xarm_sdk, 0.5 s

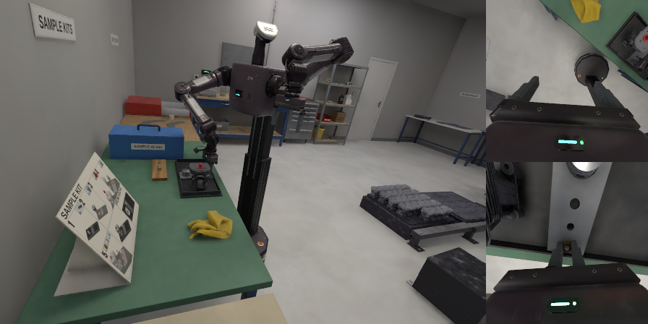R 322 -32 38, 0 0 -100, -26 -97 0, 16. L 333 420 445, 0 0 -100, 0 -100 0, 110. Base. Camera 1197 913 661, -72 -58 -38, -66 74 14
right.set_servo_cartesian([321.8, -32.1, 37.8, 179.9, 0.1, -15.1])
right.set_gripper_position(121)
left.set_servo_cartesian([332.7, 420.1, 445.3, 179.9, 0.1, 0.0])
left.set_gripper_position(850)
base.move(0.0, 0.0, 0.0)

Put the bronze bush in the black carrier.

right.set_servo_cartesian([321.7, -32.1, 37.2, 179.9, 0.1, -15.1])
right.set_gripper_position(237)
left.set_servo_cartesian([332.7, 419.9, 445.3, 179.9, 0.2, 0.0])
base.move(0.0, -0.1, 0.0)
